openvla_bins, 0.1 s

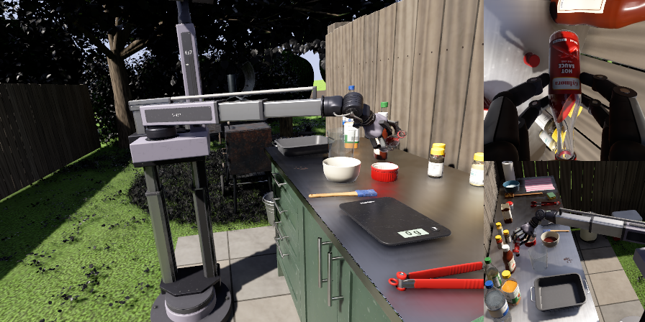R 583 -78 1073, 78 48 40, 46 -87 17, 36, tips 19 -25 146, 18 27 146, -18 25 146, -18 -24 146. Camera 375, -8 -96 -27

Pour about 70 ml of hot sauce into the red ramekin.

117 130 130 136 131 135 43 128 128 128 128 128 128 128 128 128 128 128 128
